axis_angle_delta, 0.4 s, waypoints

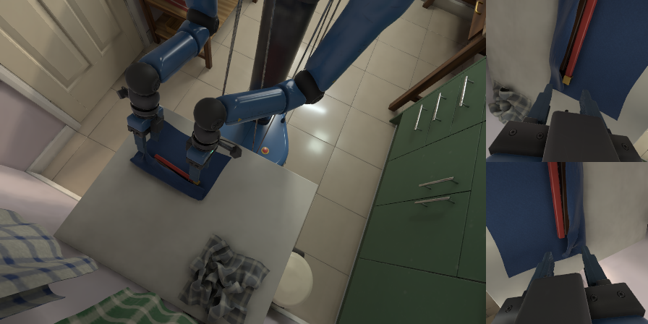R 477 -196 851, 41 0 -91, 91 0 41, 50. L 483 -10 856, 40 0 -92, -92 0 -40, 50. Base. Camera 605 140 1521, -30 -6 -95, -45 89 8

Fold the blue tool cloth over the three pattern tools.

right position: 0.1 0.0 0.5; rotation: -0.01 1.00 0.00 3.7
left position: 0.0 -0.1 0.4; rotation: 0.05 1.00 0.00 3.7
base: 0.0 0.0 0.0
